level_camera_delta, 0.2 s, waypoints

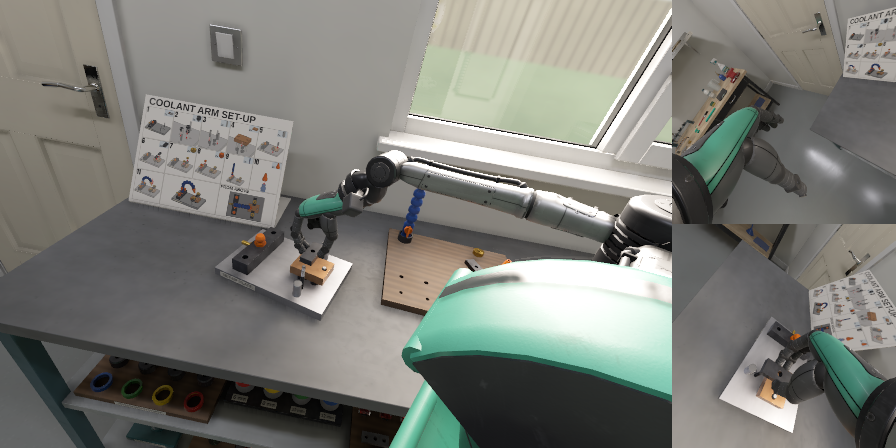R 5 362 472, 0 100 1, -92 0 38, 21, tips 15 26 124, 24 62 125, 7 62 125, -10 43 56, -22 42 51. L -356 -1 225, 0 100 0, 80 0 -60, 96, tips 15 12 123, 21 -106 124, 4 -106 125, -13 -107 122, -28 -104 102. Base. Head -53 26. Camera 487, 8 53 84, 99 -15 0

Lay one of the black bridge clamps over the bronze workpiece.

R488513496500500500486t502519495i499491497m499490496r500500500l501499501 L500500500500500500500 B500500500 E504498
